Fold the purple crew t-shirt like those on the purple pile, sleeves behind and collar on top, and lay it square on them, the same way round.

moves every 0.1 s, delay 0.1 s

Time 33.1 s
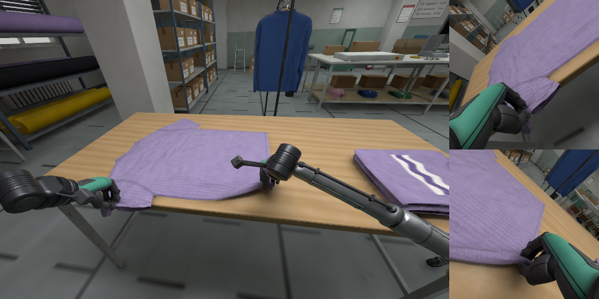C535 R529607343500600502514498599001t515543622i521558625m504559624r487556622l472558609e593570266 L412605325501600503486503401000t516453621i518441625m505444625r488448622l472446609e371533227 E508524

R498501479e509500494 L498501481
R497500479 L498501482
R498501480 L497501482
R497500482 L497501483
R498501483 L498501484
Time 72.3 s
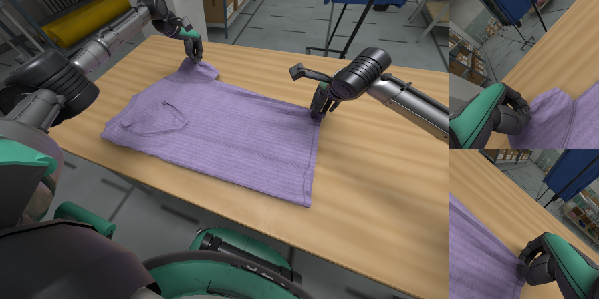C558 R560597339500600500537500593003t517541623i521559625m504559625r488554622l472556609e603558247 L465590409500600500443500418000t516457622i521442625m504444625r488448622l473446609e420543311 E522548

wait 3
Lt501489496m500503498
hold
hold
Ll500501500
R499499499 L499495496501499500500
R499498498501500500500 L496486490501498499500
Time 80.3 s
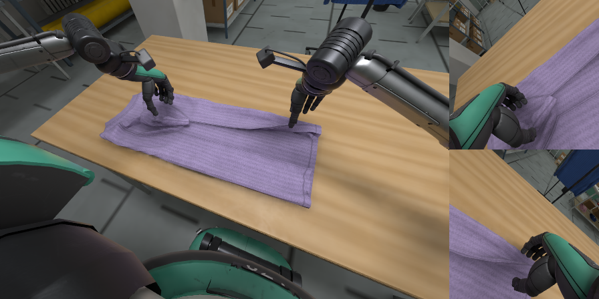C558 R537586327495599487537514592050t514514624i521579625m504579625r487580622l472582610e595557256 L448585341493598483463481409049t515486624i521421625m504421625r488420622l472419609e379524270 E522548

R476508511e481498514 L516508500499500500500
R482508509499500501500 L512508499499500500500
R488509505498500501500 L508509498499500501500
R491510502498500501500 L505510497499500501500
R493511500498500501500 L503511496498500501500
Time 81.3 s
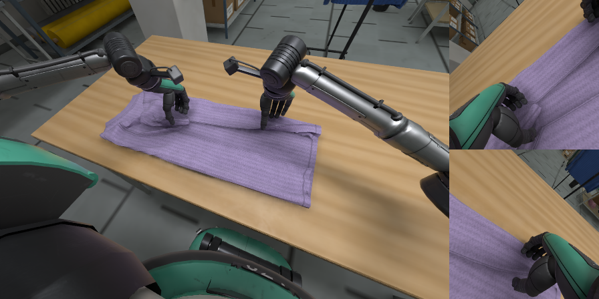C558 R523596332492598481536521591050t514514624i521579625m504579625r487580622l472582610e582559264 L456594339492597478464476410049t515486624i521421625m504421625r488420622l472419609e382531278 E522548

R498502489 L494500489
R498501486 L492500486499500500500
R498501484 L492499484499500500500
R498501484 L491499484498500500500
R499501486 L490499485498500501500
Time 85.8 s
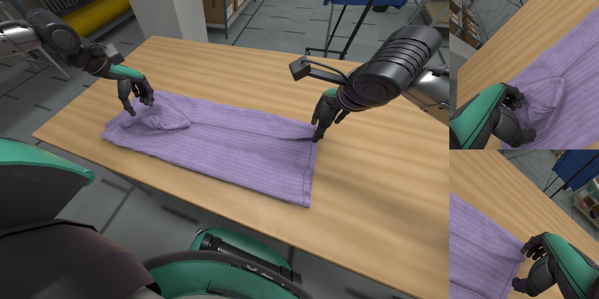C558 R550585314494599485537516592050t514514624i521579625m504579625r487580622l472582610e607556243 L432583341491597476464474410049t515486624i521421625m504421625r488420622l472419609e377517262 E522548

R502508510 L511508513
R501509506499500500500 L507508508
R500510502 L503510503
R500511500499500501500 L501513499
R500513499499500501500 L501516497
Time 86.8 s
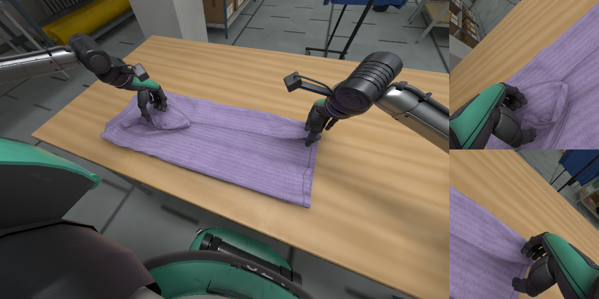C558 R551596316492598481536521591050t514514624i521579625m504579625r487580622l472582610e605560243 L436594344491597477464476410049t515486624i521421625m504421625r488420622l472419609e378523269 E522548

R498502492e503498497 L494499485499500500500
R497501491 L493499481498500501500
R496501491 L492499480498500501500
R496501491 L492499480498500501500
R496501491 L492499481498500501500
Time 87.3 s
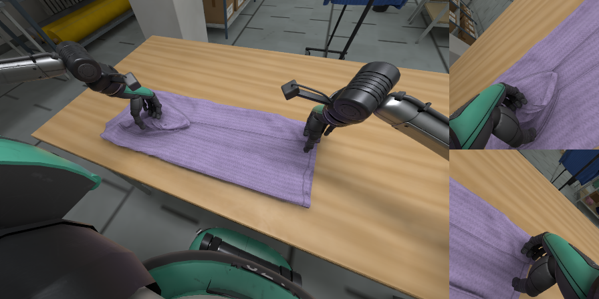C558 R549597312492598481536521591050t514514624i521579625m504579625r487580622l472582610e606560242 L433594336490596476464474410049t515486624i521421625m504421625r488420622l472419609e377517263 E522548

R496501491 L493500482497500501500
R496501491 L493500483
R497501491 L493500484497500500500
R497501492 L492500484497500501500
R497501492 L492500483497500501500
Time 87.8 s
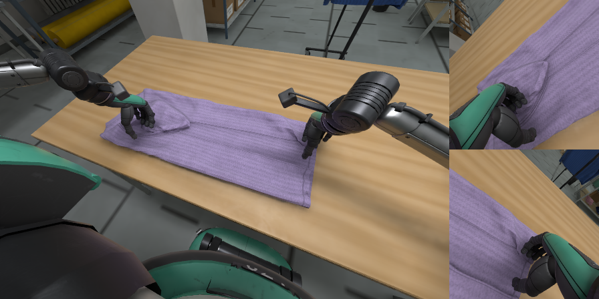C558 R547598308492598481536520591050t514514624i521579625m504579625r487580622l472582610e607561240 L429594327489595471465469412049t515486624i521421625m504421625r488420622l472419609e377511256 E522548

R497500491 L491500482497500501500
R496500490 L491499481497500501500
R496500490 L491499480497500501500
R496500491 L491499481497500501500e502493483
R497500493 L492499485
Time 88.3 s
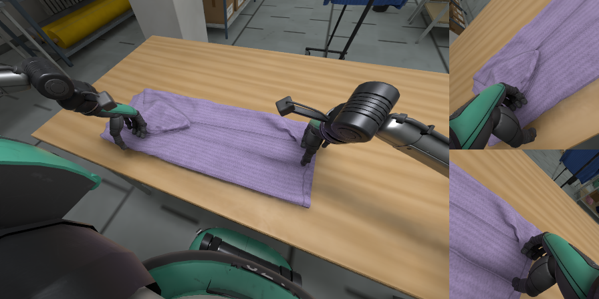C558 R545598303492598481536520591050t514514624i521579625m504579625r487580622l472582610e607562238 L425594317487593467465464413049t515486624i521421625m504421625r488420622l472419609e378506249 E522548

R498500495 L494500489498500501500
R499497498 L496497495
R500494499 L498495498500500500500
R500489500501500500500 L499489500
R501484499502500499500 L499485500502500499500
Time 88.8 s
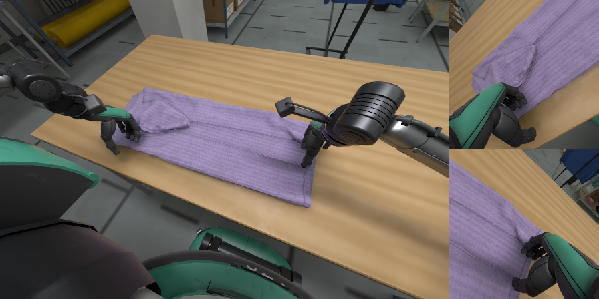C558 R545596301492598481536521591050t514514624i521579625m504579625r487580622l472582610e607562238 L422592313486593466465463414049t515486624i521421625m504421625r488420622l472419609e379503244 E522548

R502479499503500499500e503490503 L499481500502500499500
R502475500503500499500e503488504 L499478501502500499500
R502473500503500499500 L500475501503500499500
R502473500503500499500 L500475502504500499500
R502482500 L500483501
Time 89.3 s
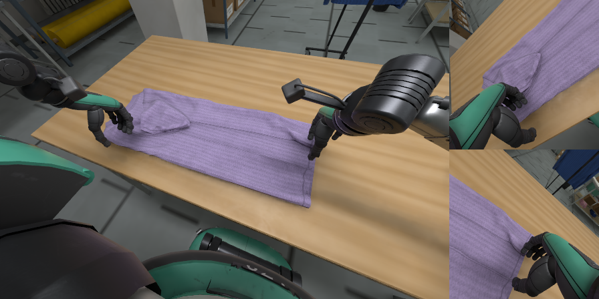C558 R546585302494599486537515592050t514514624i521579625m504579625r487580622l472582610e608558240 L422582314488595470465468412049t515486624i521421625m504421625r488420622l472419609e380502237 E522548

hold
hold
hold
hold
hold
B497494500
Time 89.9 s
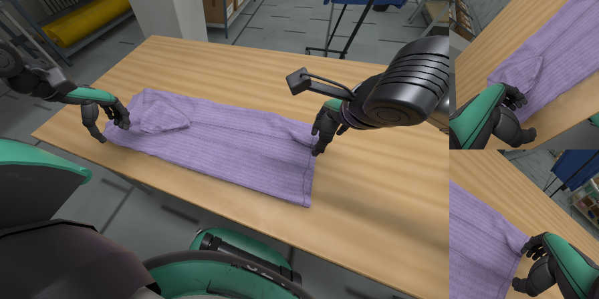C558 R546582302494599487537514592050t514514624i521579625m504579625r487580622l472582610e609556240 L422579314488595471465469412049t515486624i521421625m504421625r488420622l472419609e380501235 E522548

B493484499
B487472499
B483463499
B479457499
R501499498 B478455498
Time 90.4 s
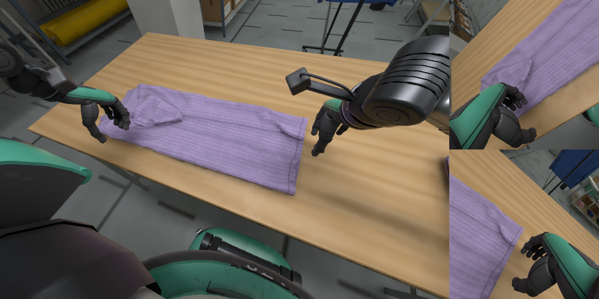C558 R546582302494599487537514592050t514514624i521579625m504579625r487580622l472582610e607556242 L422579314488595471465469412049t515486624i521421625m504421625r488420622l472419609e379501237 E522548

B479456498
B482460499
B485467499
B489477499
R498500501500500499500 B494489500
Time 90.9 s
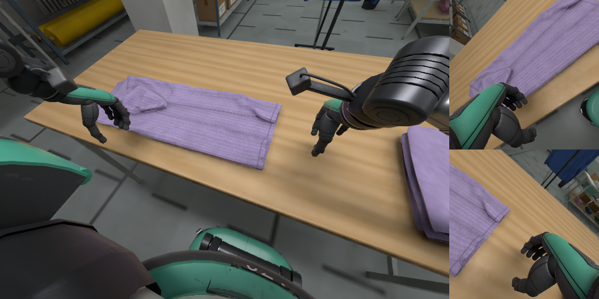C558 R546582302494599487537514592050t514514624i521579625m504579625r487580622l472582610e607556242 L422579314488595472465469412049t515486624i521421625m504421625r488420622l472419609e378502237 E522548

hold
hold
hold
hold
hold
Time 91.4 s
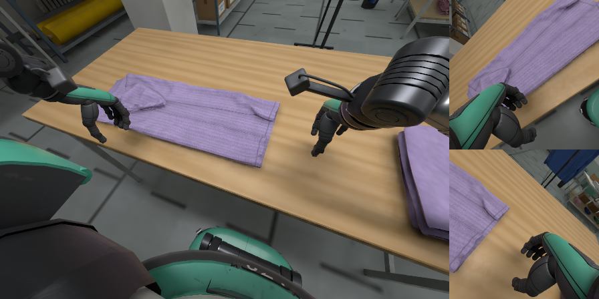C558 R546582302495599487537514592050t514514624i521579625m504579625r487580622l472582610e609556240 L422579314488595471465469412049t515486624i521421625m504421625r488420622l472419609e381501235 E522548

L501499499
hold
hold
hold
hold
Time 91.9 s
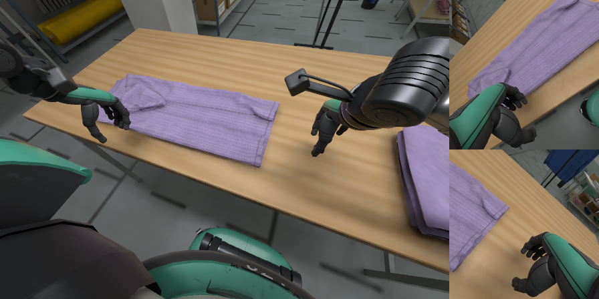C558 R546582302495599487537514592050t514514624i521579625m504579625r487580622l472582610e609556241 L422579314488595471465469412049t515486624i521421625m504421625r488420622l472419609e380501235 E522548

E495500
E475498
E442495
E407492
E381489
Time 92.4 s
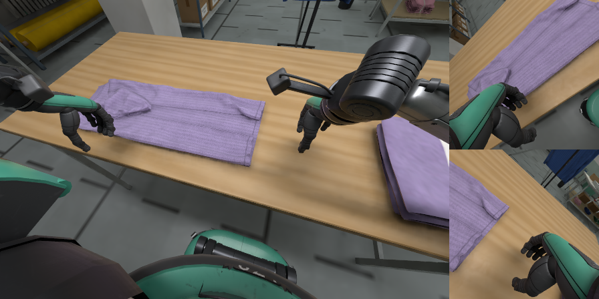C558 R537582307496599487526514596050t514514624i521579625m504579625r487580622l472582610e606556254 L412579304492595470476469408049t515486624i521421625m504421625r488420622l472419609e380502220 E515547

E372488
E381489
E407492
hold
hold
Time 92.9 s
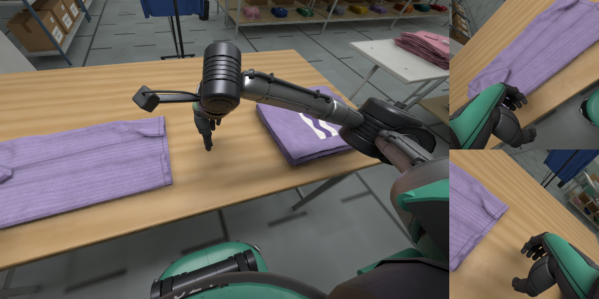C555 R488583313504599487470514594050t514514624i521579625m504579625r487580622l472582610e575557306 L385580243509595470529469410049t515486624i521421625m504421625r488420622l472419609e404503156 E481544

hold
hold
hold
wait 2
R498500501500498500500t501497500i500503500m500503500r500503500l500502500 L504500503500502500500t500503500i500496500m500497500r500497500l500496500
R495501503500495500500t501495500i500505500m500505500r500505500l500505500 L508501505501505500500t500505500i500495500m500495500r500495500l500495500
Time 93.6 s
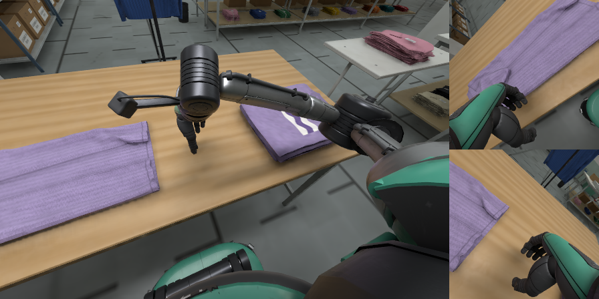C555 R483583312505599487464514592050t514514624i521579625m504579625r487580622l472582610e571557311 L384580237511595471534469411050t515486624i521421625m504421625r488420622l472418609e408503150 E478544

R493501504500493501500 L511502508502507499500
R492501504501492501500t500497500 L512502509502508499500
R491502505501491501500 L515502511502509499500
R489502505500490501500 L516503512502510499500
R488503506500489501500 L518503513502511499500
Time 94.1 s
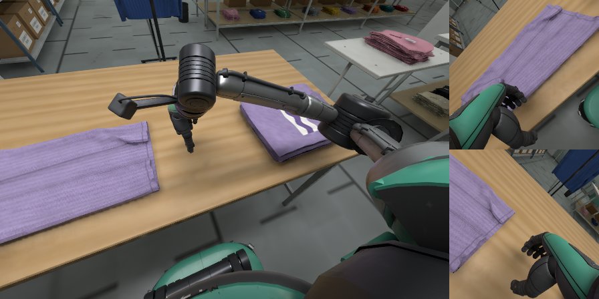C555 R479584315506599489452513587060t515509625i521584625m504584625r487584622l472587610e570557311 L390582241508596472522471407059t515490624i521416625m504416625r488416622l472414609e405505151 E478544

R487503507501488501500 L520504514502512499500
R486503507501487502500 L521504516503512498500
R485503507500486502500 L522504517503513498500
R485503508500485502500 L524504517503515498500
R484503509501484502500 L525504518503516499500
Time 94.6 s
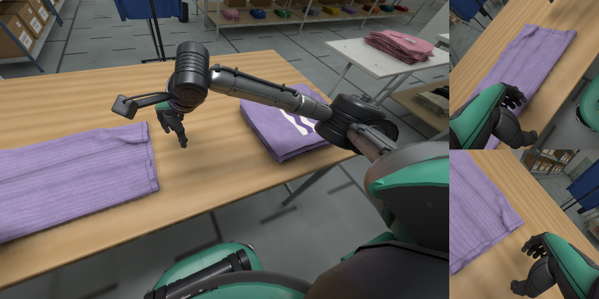C555 R472586318506599490433511573060t515509625i521584625m504584625r487584622l472587610e568558311 L401584249505597475500475403059t515490624i521416625m504416625r488416622l472414609e399508156 E478544

R483503509501484502500 L526504519504516499500
R482504509501484502500 L526505520504516498500
R482504509501483502500 L527505520504516498500
R482504510501482502500 L527505520503517498500
R482503510501482502500 L528505521503517498500
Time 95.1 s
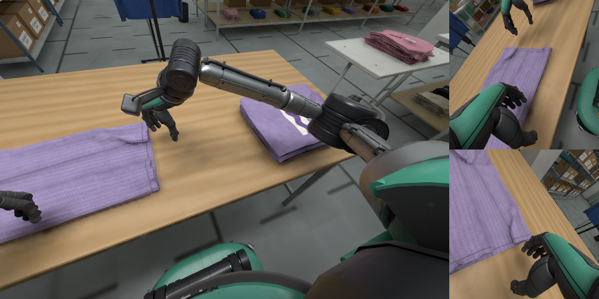C555 R463588323506600494414508551060t515509625i521584625m504584625r487584622l472587610e565558312 L414586259500598481472481406059t515490624i521416625m504416625r488416622l472414609e390516165 E478544

R482503510501483502500 L528505521504517498500
R482504510501483502500 L528505521504517498500
R482504509501482502500e485497503 L528505520504518498500
R482504509501482502500 L527505520504517498500
R482503509501483502500 L527505520504517498500
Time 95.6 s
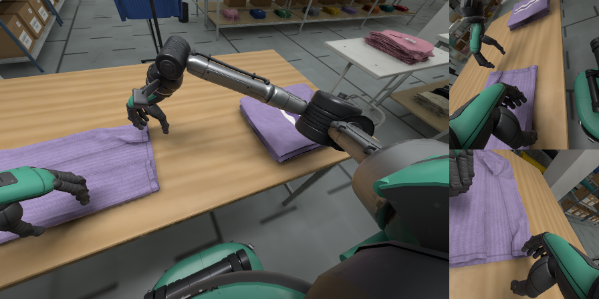C555 R453590328505600496402505521060t515509625i521584625m504584625r487584622l472587610e558558313 L428589270498599487443488418059t515490624i521416625m504416625r488416622l472414609e380529180 E478544

R482503509500484502500 L526505519504516499500
R484503509501484502500 L525504519504516499500
R485503508501485502500 L524504518503515499500e499523533
R485503507501485501500 L523504517503514498500e501519531
R486503507501486501500 L522504515503513498500
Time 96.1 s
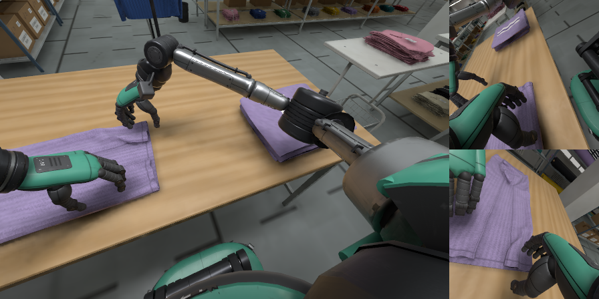C555 R445592332502600498400502493060t515509625i521584625m504584625r487584622l472587610e548557313 L441591280498600493423494437059t515490624i521416625m504416625r488416622l472414609e378544197 E478544

R487503507501487501500 L520504514503512499500
R488502507500489501500 L518503514503511499500
R489502506500490501500 L517502513502511499500
R490502505501491501500 L515503511502510499500
R491502504501491501500 L513502509502508499500
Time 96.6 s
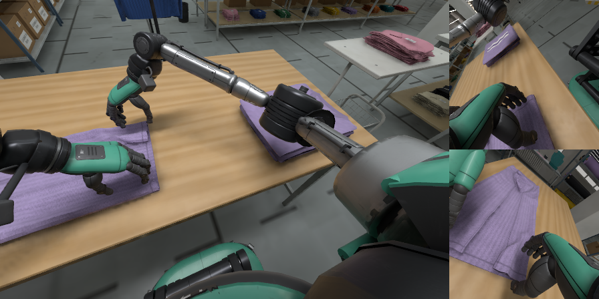C555 R438593336501600499404501473060t515509625i521584625m504584625r487584622l472587610e536555312 L451593288499600497411498454059t515490624i521416625m504416625r488416622l472414609e380552211 E478544

R492501504500492501500 L511502508502507499500
R494501503500494501500 L509501507501506499500
L506500504
hold
hold
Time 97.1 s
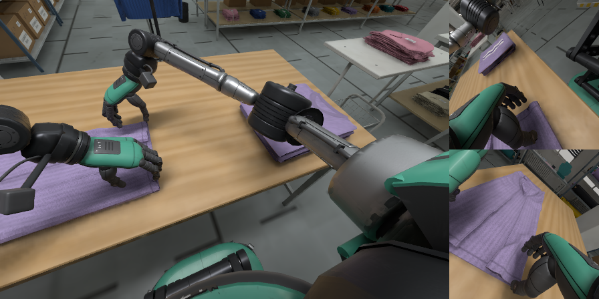C555 R435594337500600500407500463060t515509625i521584625m504584625r487584622l472587610e529554310 L455594291500600499407500463059t515490624i521416625m504416625r488416622l472414609e382556218 E478544

hold
R500501500 L500502500
R500504500500500501500 L500504500500500501500
R500506500 L500506500
R501507500 L501507500500500501500
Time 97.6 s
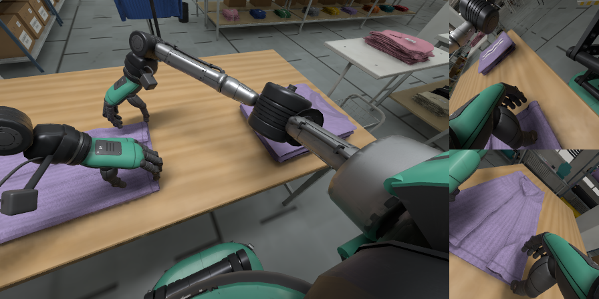C555 R435595337499600500407499463060t515509625i521584625m504584625r487584622l472587610e530554310 L455595291499600499407499463059t515490624i521416625m504416625r488416622l472414609e382556218 E478544

R501509499499500501500 L501508500500500501500
R501510499499500502500 L501509499499500502500
R501511500 L500509499
R501510500500500502500 L500509500500500502500
R501510499 L500509500
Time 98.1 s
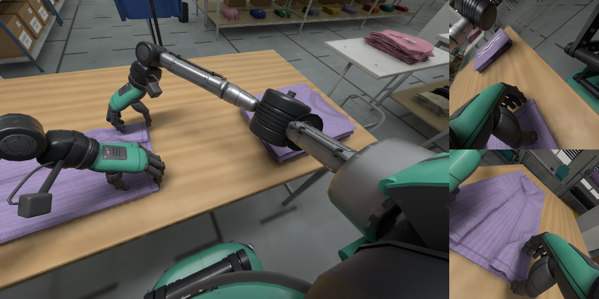C555 R435600337497600499407497463060t515509625i521584625m504584625r487584622l472587610e531557309 L455599291497600499407497463059t515490624i521416625m504416625r488416622l472414609e383557218 E478544

R500508499 L501508500499500501500
R500506500500500501500 L500506500499500501500
R500505500t500502500i500498500m500498500r500498500l500499500 L500504500t500498500r500502500l500502500
R500503500499500501500t500506500i500497500r500494500l500493500 L499503500500500501500t500493500i500502500m500501500r500506500l500506500
R498502499t500512499i500494500m500497500 L498503499t501489500i500505500m500503500
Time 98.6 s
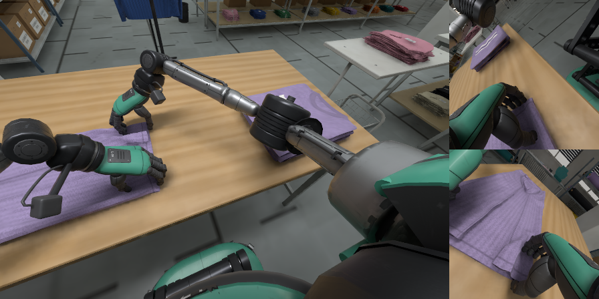C554 R435603337495600499407495463059t515510625i521583625m504584625r488583622l472586610e531559309 L455602291496600498407495463058t515490624i521416625m504416625r488416622l472415609e383559219 E478544

Rt501518498i500491499m500495499r500496500 L497503499t501484499i500508500m500504500
R498502499t501517497i500490499m500494499r500496500l500497499 L496503499t501483497i499510499m500506499r500503500l500503500
R498501499t501513498i500491499m500493500r500495500l500495499 L496502499t501485497i499510499m500507499r500505500l500504500
R498501499i500493499m500494500r500493500l500494500 L497502498i500508500m500507500r500506500l500506500
R498501500t500501500i500495500m500495500r500494500l500494500 L498501498t500496499i500505500r500506500l500506500
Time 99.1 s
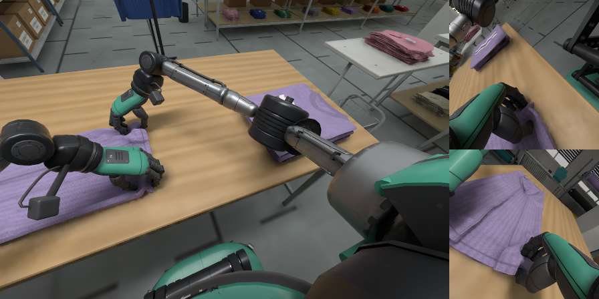C555 R434603337495600498407494463029t516530622i521573625m504576625r488575622l472577609e531560309 L454603291495600498407495463029t516470622i520427624m504424624r488424622l472422609e383558218 E478544

R498501500t499499501m500496500r500494500l500494500 L498501499t500499500m500504500r500506500l500506500
R498501500t499497501 L497501499t500501501r500505500l500505500
R498501499t499499501i500498500m500497500r500496500l500497500 L497501499t500500501i500502500m500502500r500504500
R498501499l500498500 L497501499r500503500l501502500
R498501499t500502500i500498500m500498500r500498500l500498500 Lt500498500i500503500m500502500l501502500
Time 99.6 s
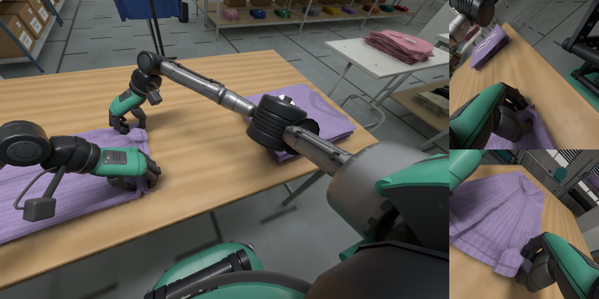C554 R433603336495600498407494463026t515529623i521568625m504571624r488567622l472569609e529559308 L453603290495600498407495463023t516469622i521431624m504429624r488432622l472430609e383558217 E478544

R498501499t501508498i500496499m500497500r500498500l500498500 L497501499t500492498i500506499m500504499r500502500l500502500
R497501499t501511497i500494499m500496500r500498500l500498500 L497501499t500491498i500506499m500504500r500502500l500502500
Rt501511497i500494499m500496500r500498500 L497501499t501491498i500506499m500504500r500502500l500502500
R498501499t500508498m500496500r500498500l500498500 L497501499t501493498i500505499m500503500r500503500l500502500
R498501500t500506498i499495499m500497499r500498500l501497500 L497501499t501493498i500505499m500503499r500503500l500503500
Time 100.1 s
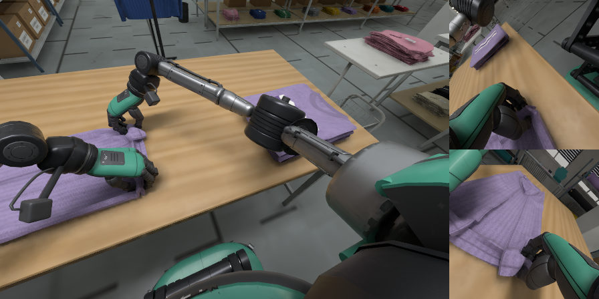C555 R432603336495600498407494463011t517538621i521563624m504566624r488564622l472567609e529559308 L452603290495600498407495463012t516462622i521436624m504434624r488435622l473433609e383557216 E478544

R498501500m500497499r500498500 L498501499i500505499m500503499r500503500l500503500
R498501499t500506499i500495500m500497500r500498500l500497500 L498501498t501494499m500503500
R498500499i500495499 L498500498i500505499r500502500
R498500499m500497500r500498500l500498500 L498500499m500503500l500501500
R498501499t500508498i500494499m500496500r500497500l500498500 L498500499t501494498i500506499r500502500l500502500
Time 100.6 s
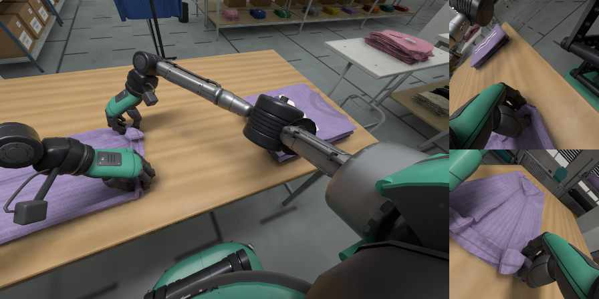C555 R431603335495600498407494463007t516540622i521561624m504563624r488561622l472563609e528559308 L451603289495600498407495463007t516459621i521438624m504436624r488438622l472436609e382557215 E478544

Rl500498500 Li500507499m500503500r500502500
R499500500r500498500l500498500 Lt501493498r500502500l500502500
Rt500510497i500493498m501496499r500497500l500497500 Lm500503499r500502500l500502500
Lt501492498i499507498m500504499r500503500l500502500
Ri499492498m500495499 Lt501491497i499508498l500502500
Rr500498500l500499500 L500500500
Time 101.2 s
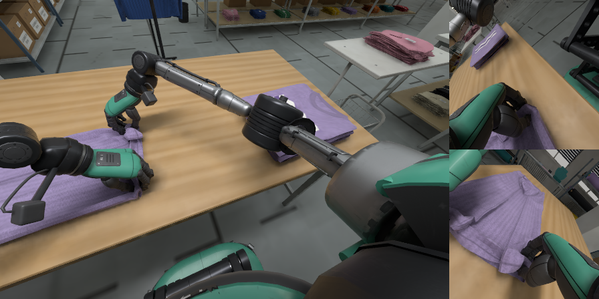C555 R431603335495600498407494463006t516540623i521560625m504561625r488557622l472558609e527559308 L451602289495600498407495463005t516459622i521438625m504439625r487441622l472440609e382557215 E478544

Rt500511496 Lm501504499r500502499l500501500
R500500500i500492497m500495498r500498500l500498500 Li500509498l500501500
Rt501512496i500491497 Li500509497
Rm501495498 L500499500t501490496r500502500
R500500500 Lm500504498l500501500
Rr500498500
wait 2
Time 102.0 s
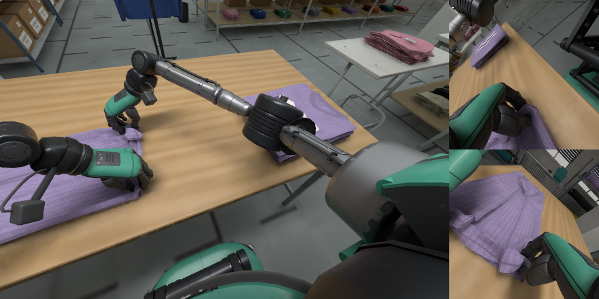C555 R431603335495600498407494463005t516540623i521559625m504559625r487555622l472556609e527559308 L451602289495600498407495463005t516459622i521439625m504440625r487443622l472442609e382557215 E478544

Rr500499499
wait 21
R500497500 L500497500
R501494501 L501494501
R502491501 L502491501
R502491501 L502490501
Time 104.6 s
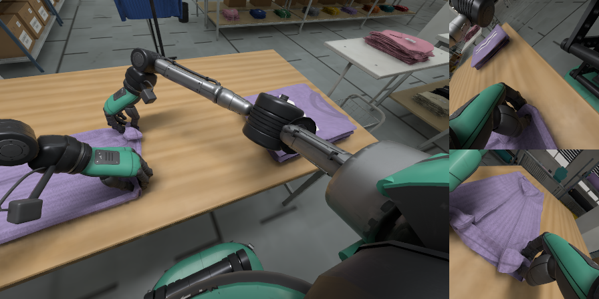C555 R431601335495600498407494463004t517540623i521559625m504559625r487554622l472556609e527558308 L451601289495600498407495463005t516459622i521439625m504440625r487443622l472442609e382556215 E478544

R503490500 L503490501
R503489500e504493504 L503490501
R504489501e504493504 L504489500
R504489501e504494504 L504488500
R504489500e504497503 L505489500
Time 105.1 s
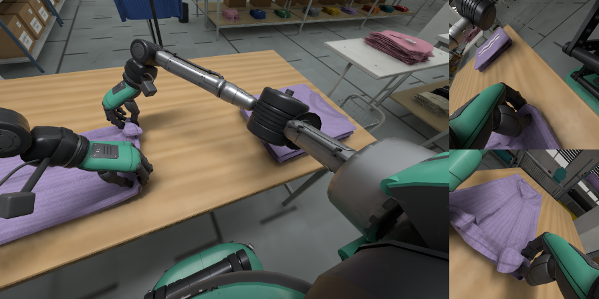C554 R433597336495600498407495463004t517540623i521559625m504559625r487554622l472556609e529556309 L452596290495600498407495463005t516459622i521439625m504440625r487443622l472442609e382556217 E478544

R504489500 L504490501
R505489501 L504490501
R505490500 L505490501
R505490500 L506490501
R505491501 L506490501
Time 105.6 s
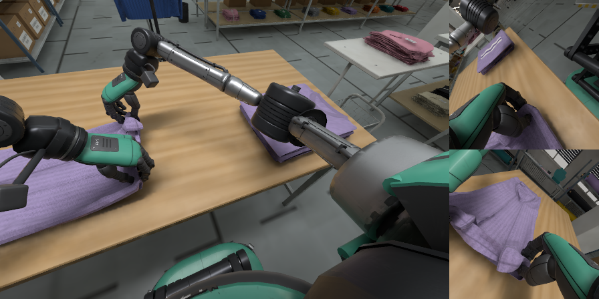C554 R435591336495600498407494463004t517540623i521559625m504559625r487554622l472556609e532555311 L455590290495600498407495463005t516459622i521439625m504440625r487443622l472442609e382555219 E478544

R506491501 L505491501e500495506
R506491501 L505492500
L504495500
R501497500
hold
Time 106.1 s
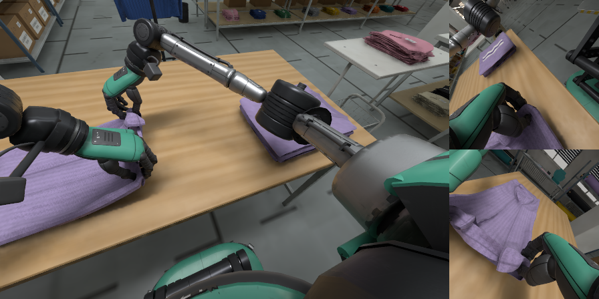C554 R437588336495600498407494463004t517540623i521559625m504559625r487554622l472556609e534554312 L457587290495600498407494463005t516459622i521439625m504440625r487443622l472442609e382553222 E478544

L500499500
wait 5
R502493499 L502493500
R504487499 L504487500
R505482500 L505483500
R506483500 L505483499
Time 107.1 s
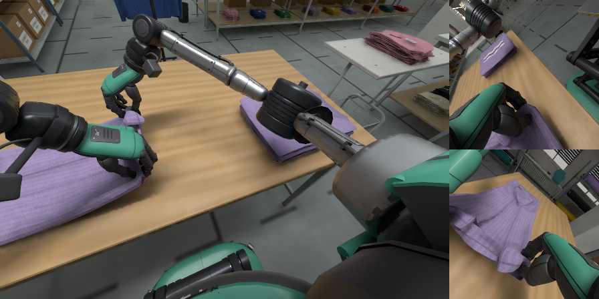C555 R438585336495600498407494463004t517540623i521559625m504559625r487554622l472556609e535553312 L458584291495600498407495463005t516459622i521439625m504440625r487443622l472442609e383553223 E478544

R505482500 L505482499
R505482500 L505482500
R505482499 L505483500
R506483499 L505482500
R505482500 L505482499
